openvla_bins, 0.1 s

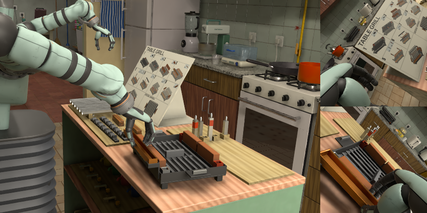R -59 100 1045, -6 96 26, 93 -5 36, 18, tips 13 25 105, 18 55 105, 3 55 105. L -265 -277 1788, -4 96 26, -100 -4 -3, 40, tips 13 -13 104, 18 -65 105, 3 -66 105. Base. Camera 1340, 4 -96 -27

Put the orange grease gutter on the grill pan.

128 128 128 128 128 128 10 128 128 128 128 128 128 128 128 128 128 128 128 128 128 128 126 128 128 128 128 128 128 128 128 128 128 128 128
